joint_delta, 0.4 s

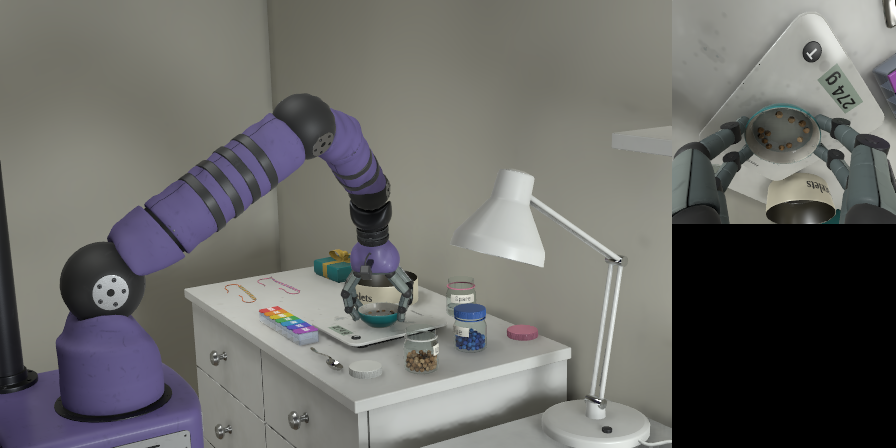R joints 4 55 41 82 -39 45 -94, 640 238 867, 15 17 -98, -76 65 0, 70, tips 18 -45 147, 18 41 146, -18 41 147, -18 -44 146. Torso joints 522. Camera -260 -1309 1426, 46 86 -21, 88 -47 -4

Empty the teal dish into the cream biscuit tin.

R498500500501499499500485t500503500i500492500m500492499r500510500
